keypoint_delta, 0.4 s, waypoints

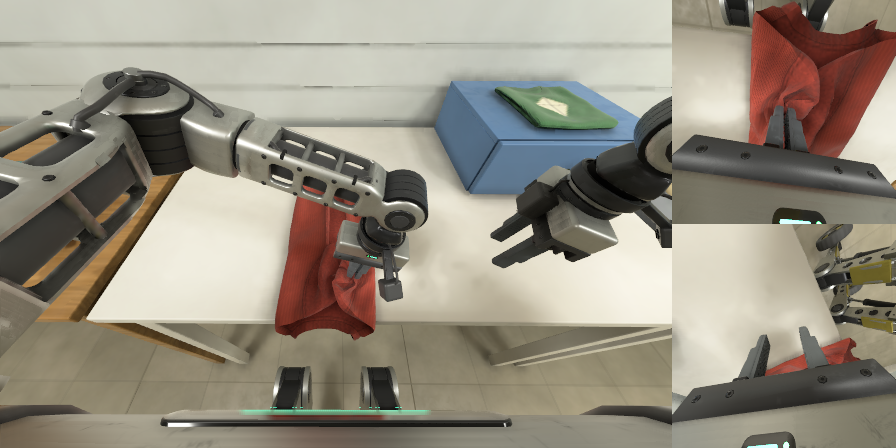R 267 304 195, -19 98 7, -36 0 -93, 42. L 37 404 201, -20 98 3, -97 -21 15, 4. Base. Head 0 52. Camera 1216, 0 78 62, 100 0 0

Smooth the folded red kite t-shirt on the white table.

R500500500 L505505499491499502508502499 B500500500
